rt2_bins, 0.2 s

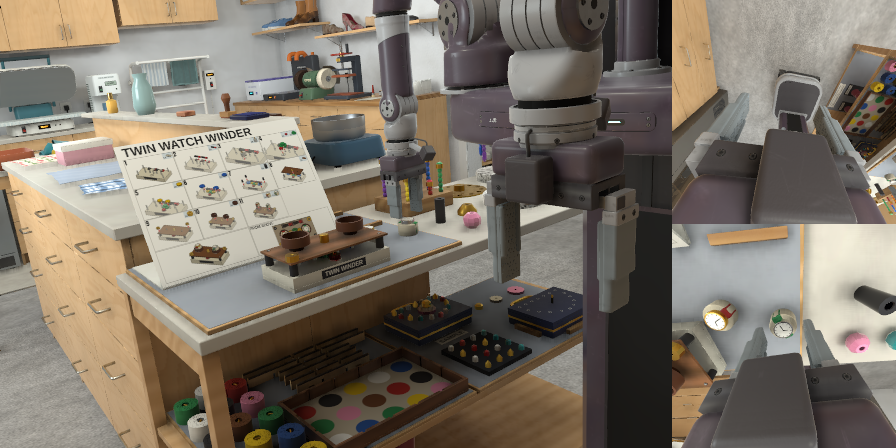R -35 -492 65, 0 0 -100, -100 -7 0, 54. L 404 175 196, 0 0 -100, 0 -100 0, 94. Base. Camera 842 469 401, -56 -79 -26, -79 60 -10

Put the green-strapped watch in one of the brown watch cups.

0 129 129 125 128 128 128 107 128 128 128 128 128 128 0 128 128 128
